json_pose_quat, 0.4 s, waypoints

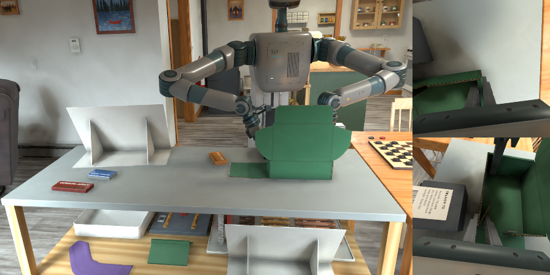R 504 -172 857, 12 49 -86, 97 -24 0, 19. L 577 25 841, 0 0 -100, 25 97 0, 9. Base. Camera 1792 -594 1401, -94 10 -32, 12 99 -4
{"right": {"position": [0.504, -0.172, 0.857], "rotation": [0.161, -0.760, -0.596, -0.205], "gripper": 0.019}, "left": {"position": [0.577, 0.025, 0.841], "rotation": [0.001, 0.124, 0.992, 0.000], "gripper": 0.009}, "base": [0.000, 0.000, 0.000]}

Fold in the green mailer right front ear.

{"right": {"position": [0.502, -0.183, 0.859], "rotation": [0.162, -0.760, -0.595, -0.205], "gripper": 0.039}, "left": {"position": [0.576, 0.025, 0.837], "rotation": [0.001, 0.126, 0.992, 0.000], "gripper": 0.000}}
